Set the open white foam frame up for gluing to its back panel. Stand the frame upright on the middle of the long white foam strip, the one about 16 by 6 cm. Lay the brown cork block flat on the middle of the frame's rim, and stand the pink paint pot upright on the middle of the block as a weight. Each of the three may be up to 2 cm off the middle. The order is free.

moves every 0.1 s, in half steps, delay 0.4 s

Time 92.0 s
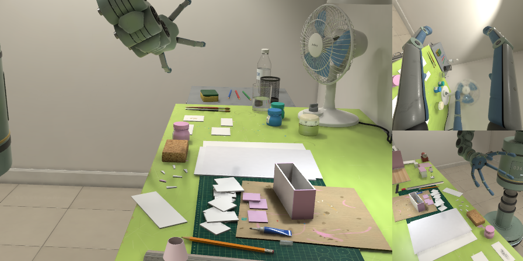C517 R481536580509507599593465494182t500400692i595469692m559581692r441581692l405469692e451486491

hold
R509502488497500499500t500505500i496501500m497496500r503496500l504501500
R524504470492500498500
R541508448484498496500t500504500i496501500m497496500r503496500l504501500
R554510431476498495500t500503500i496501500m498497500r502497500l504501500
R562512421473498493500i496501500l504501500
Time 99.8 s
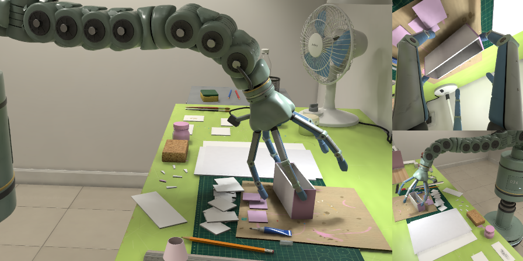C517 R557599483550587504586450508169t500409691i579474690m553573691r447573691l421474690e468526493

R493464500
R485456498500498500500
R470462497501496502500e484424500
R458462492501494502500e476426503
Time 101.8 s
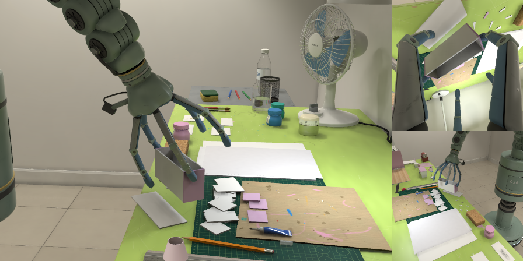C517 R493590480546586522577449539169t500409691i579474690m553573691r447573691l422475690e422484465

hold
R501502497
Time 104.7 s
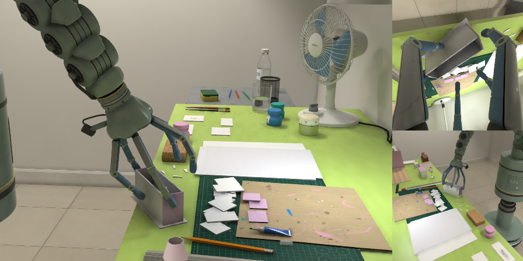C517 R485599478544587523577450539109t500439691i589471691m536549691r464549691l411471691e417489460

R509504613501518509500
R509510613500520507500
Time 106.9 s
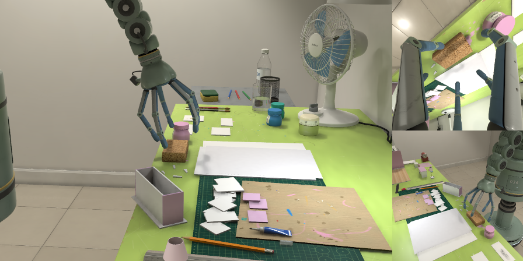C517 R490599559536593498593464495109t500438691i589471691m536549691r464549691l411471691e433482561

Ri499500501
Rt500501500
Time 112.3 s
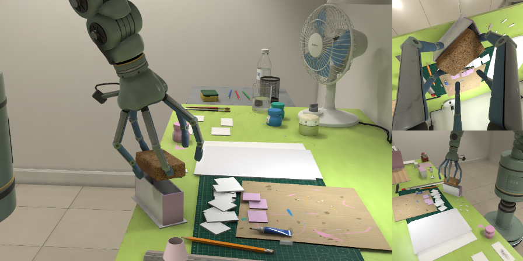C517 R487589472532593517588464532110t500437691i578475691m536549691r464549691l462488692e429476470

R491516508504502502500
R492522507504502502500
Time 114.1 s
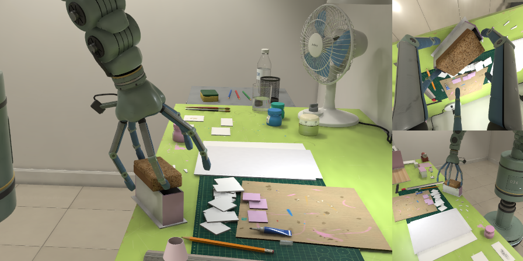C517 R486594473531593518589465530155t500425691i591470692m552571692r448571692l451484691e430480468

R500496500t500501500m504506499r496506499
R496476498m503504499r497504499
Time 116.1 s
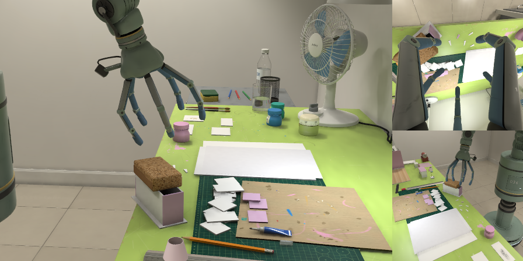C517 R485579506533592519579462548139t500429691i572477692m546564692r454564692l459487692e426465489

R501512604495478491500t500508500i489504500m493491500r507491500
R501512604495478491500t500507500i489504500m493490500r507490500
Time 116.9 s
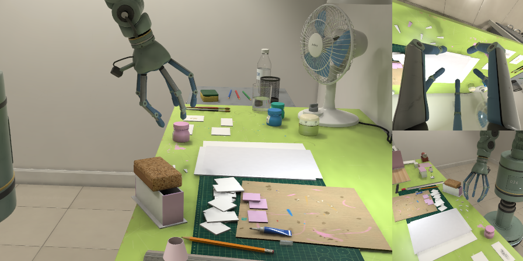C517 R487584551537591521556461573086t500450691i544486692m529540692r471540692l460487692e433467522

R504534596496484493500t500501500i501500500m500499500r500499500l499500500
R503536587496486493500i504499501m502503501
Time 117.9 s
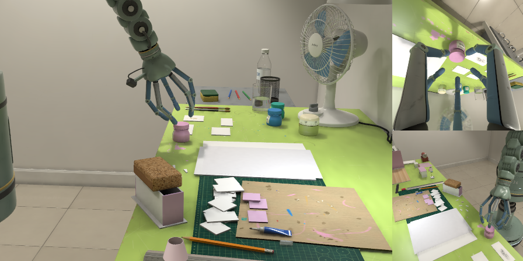C517 R490596592540589522534463586071t500458691i540487691m525534692r476533691l460487691e435480562

R500510500
R500512500
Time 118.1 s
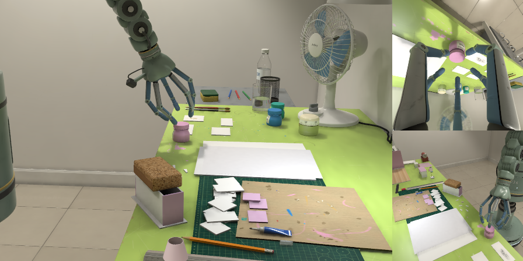C517 R490596592540589522534463586071t500458691i540487691m525534692r476533691l460487691e435481562

R502510499
R502510499500502500500
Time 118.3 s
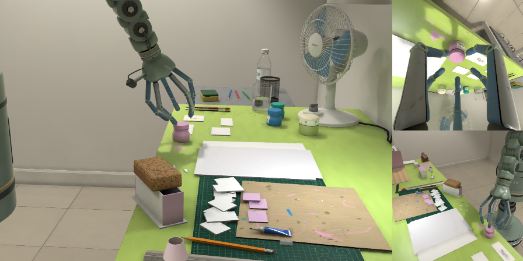C517 R490596592540589523534463586071t500458691i540487691m525534692r476533691l460487691e435481562

R502510499
R500512500
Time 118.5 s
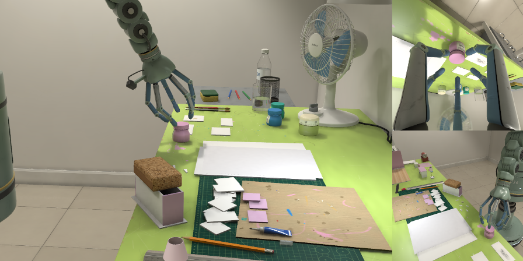C517 R490597592540589522534463586071t500458691i540487691m525534692r476533691l460487691e435481562

R500512500
R500510500
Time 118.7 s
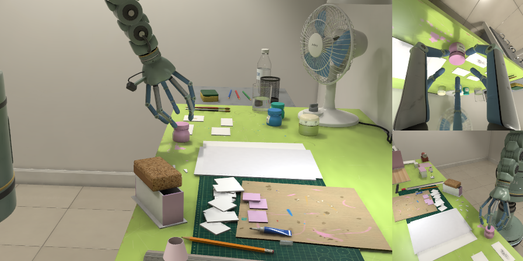C517 R490599592540589522534463586071t500458691i540487691m525534692r476533691l460487691e436482562

R502510499
R500512500
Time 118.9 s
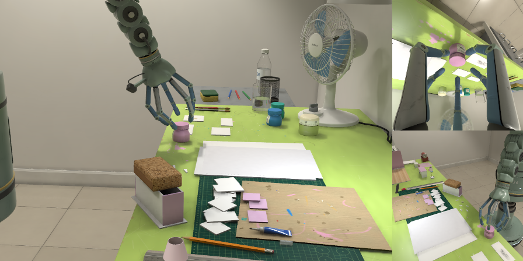C517 R490600592540589522535463586071t500458691i540487691m525534692r476533691l460487691e436483562

R500512500
R500512500
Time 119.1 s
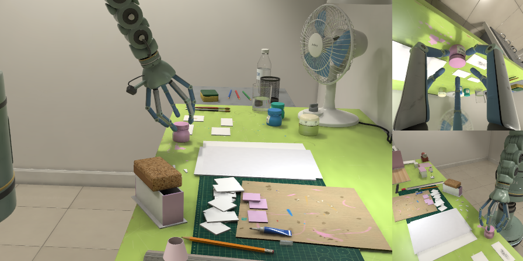C517 R490601592540589522535463586071t500458691i540487691m525534692r476533691l460487691e437485562

R500512500
R499514498
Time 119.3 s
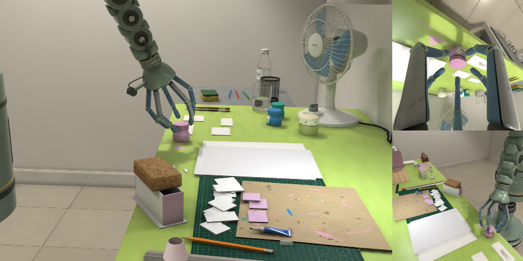C517 R490602592540589522535463586071t500458691i540487691m525534692r476533691l460487691e437485562

R499512498
R500512500
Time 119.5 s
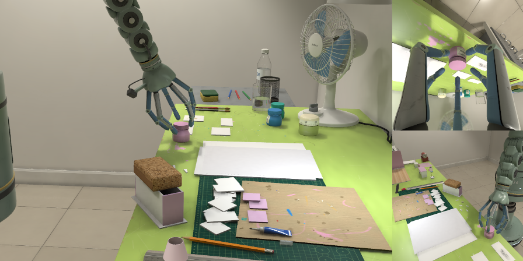C517 R490603592540589522535463586071t500458691i540487691m525534692r476533691l460487691e438486563

R498512501
R500512500
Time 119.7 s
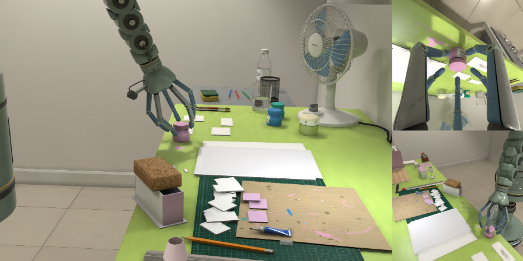C517 R490605592540589522535463586071t500458691i540487691m525534692r476533691l460487691e438487563

R500510500
R500510500
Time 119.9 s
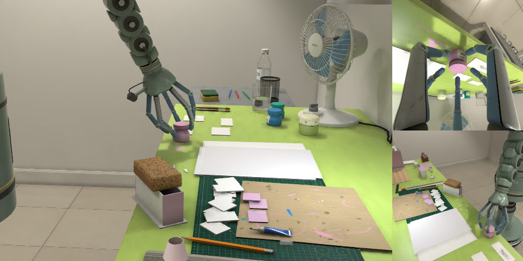C517 R490606591540589522535463586071t500458691i540487691m525534692r476533691l460487691e439489563

R500512500
R502512499
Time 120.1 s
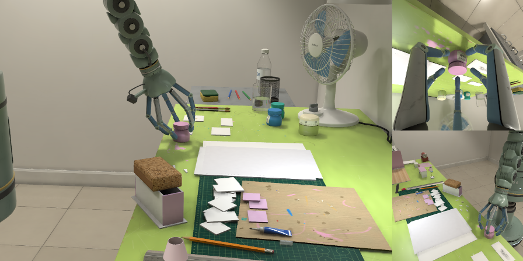C517 R490607592540589522535463586071t500458691i540487691m525534692r476533691l460487691e439490563

hold
hold
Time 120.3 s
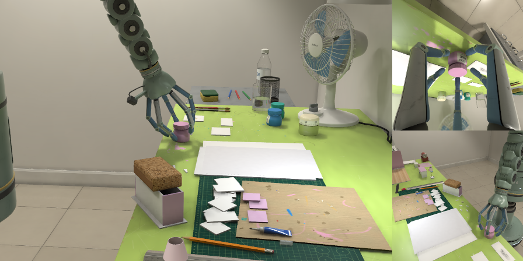C517 R490609592540589522535463586071t500458691i540487691m525534692r476533691l460487691e439491563

hold
hold
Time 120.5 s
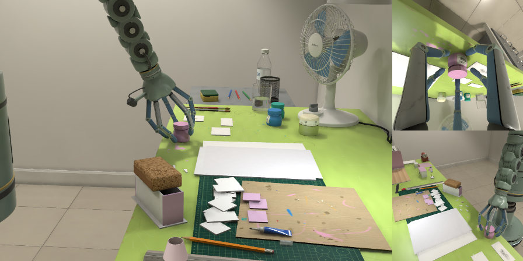C517 R490610592540589522535463586071t500458691i540487691m525534692r476533691l460487691e440492563

Rt500504500i496501500m497496500r503497500l504501500
Rt500505500i495502500r503496500
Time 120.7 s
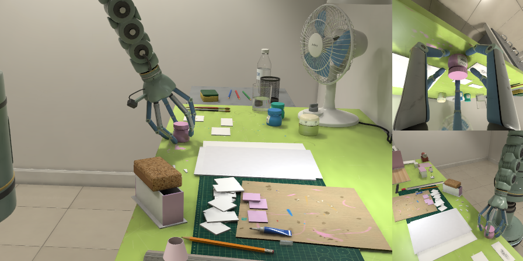C517 R490610591540589522535463586071t500458691i540487691m525534692r476533691l460487691e440493563

Rt500505500m497496500r503496500l505501500
Rt500505500i495502500m497496500r503496500l505501500
Rt500505500i495502500m497496500r503496500l504501500
Rt500505500i495502500m497496500r503496500l504501500
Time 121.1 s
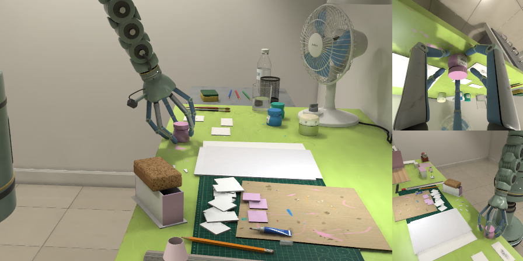C517 R490610591540589522535463586069t500459691i540487691m524533692r476533691l461487691e440493563

Rt500505500i495502500m497496500r503496500l504501500
Rt500505500i495502500m497496500r503496500l504501500
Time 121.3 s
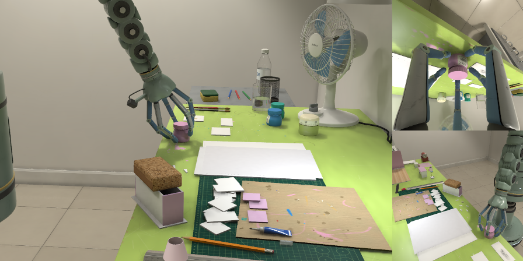C517 R490610591540589522535463586061t500463691i536488692m522530692r478530691l464488691e440492563

Rt500499500i500500499m497496500r500500499l504501500
Rt500499500m500499500l504501501
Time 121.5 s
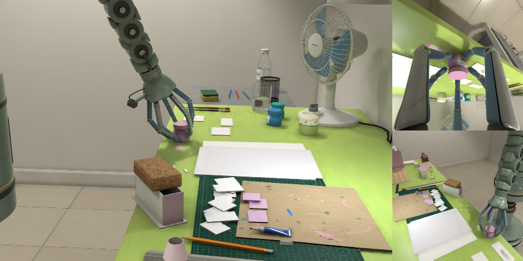C517 R490610591540589522535463586055t500467691i533489691m520528692r480527691l467489691e440493563

Rr500500499l504501500
Rt500504499i497501500m497496499r502497500l503501499
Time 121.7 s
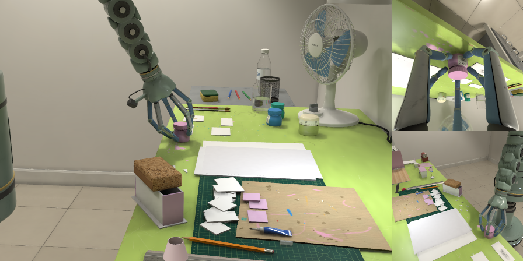C517 R490610591540589522535463586050t500469692i531490692m518525692r481526692l469490691e440492563

Rt500509497i489504497m492489496r507490497l510503496
Rt500514496i482506495m487483493r512484495l517506494
R500492500t500515496i480506494m486481493r512483494l520506493
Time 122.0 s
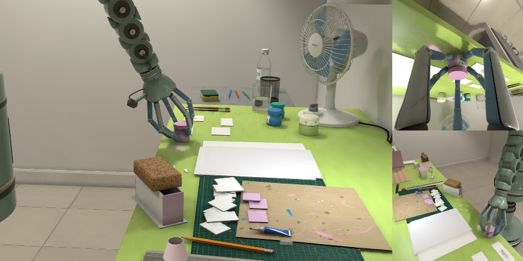C517 R490610591540589522535463586050t500468692i530490691m517524692r481526692l472491691e440492563

R500466496m487482493
R500438488500502500500
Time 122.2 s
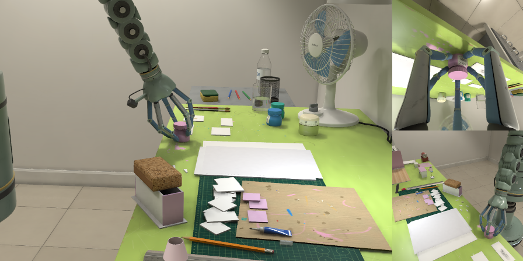C517 R490610591540589522535463586050t500469692i531490691m518524692r481527691l473491692e440492563

R497414476498508501500
R494408459498512504500r510485495
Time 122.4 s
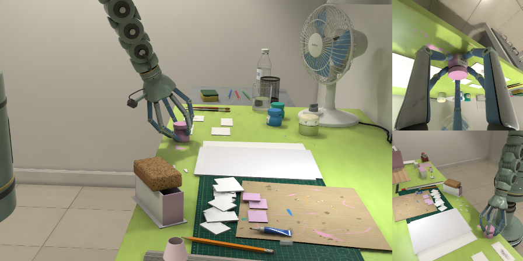C517 R490610591540589522535463586046t500470691i529491691m517523691r482524691l474491691e440492563

R498412438500518504500
R496432419500522504500
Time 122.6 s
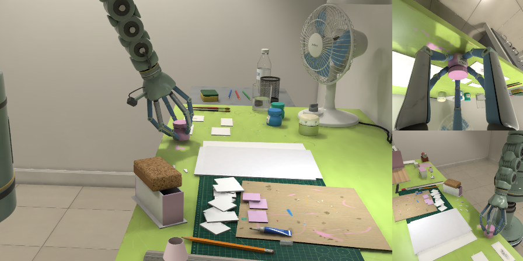C517 R490608591540589522535463586045t500471691i528491691m516523691r483524691l474492691e439490562

R494456404499524505500
R492474393498524504500
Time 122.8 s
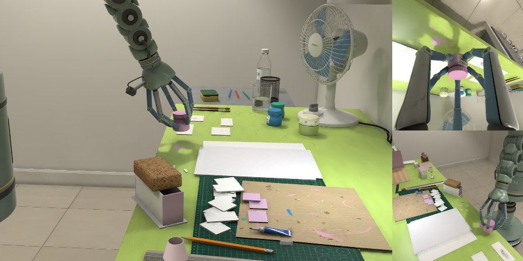C517 R490599589540589521537463585045t500471691i528491691m516523691r483524691l474492691e436482561

R494486389498526504500
R494490389498528504500
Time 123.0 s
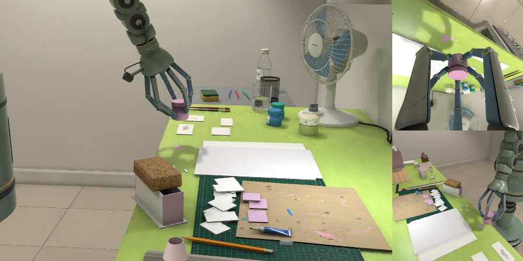C517 R489589582540590519542464583045t500471691i528491691m516523691r483524691l474492691e432474557

R492490389498530504500
R492490389498530504500
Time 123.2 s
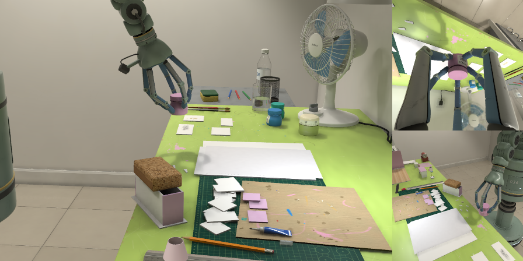C517 R488584572540590515550464579045t500471691i528491691m516523691r483524691l474492691e430469551

R493490390497530502500
R494490389497528502500
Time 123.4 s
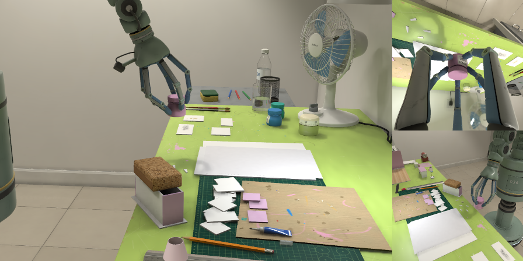C517 R487582560541591512557465574045t500471691i528491691m516523691r483524691l474492691e429466544

R493490387498528501500
R493490387498528501500
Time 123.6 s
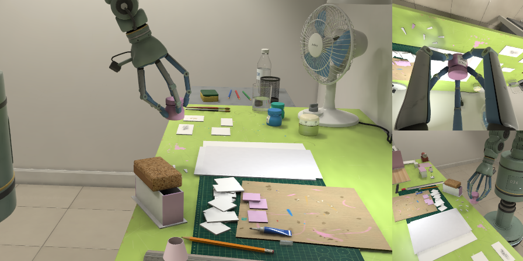C517 R486581548540591507565466568045t500471691i528491691m516523691r483524691l474492691e428464538

R492490389497528499500i481505494r510485494l519505494
R492492389497526499500i481505494r510485494l519505494
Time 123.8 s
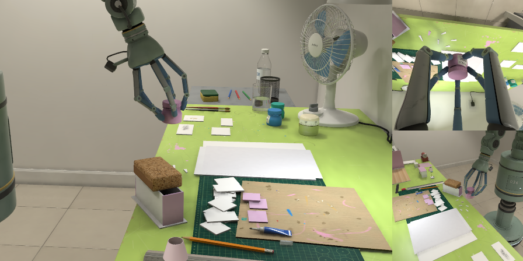C517 R485580536540592503572467561045t500471691i528491691m516523691r483524691l474492691e427463533

R492496389497524499500i481505494r510485494l519505494
R493500390497522499500i481505494r510485494l519505494
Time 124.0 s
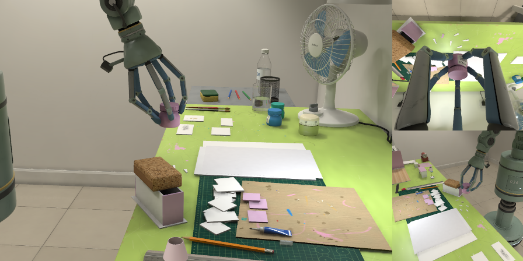C517 R484579527540592499577467555045t500471691i528491691m516523691r483524691l474492691e426462527

R490508394497518499500i480505494r510485495l519505494
R491518403497512499500i480505494r509485495l519505494
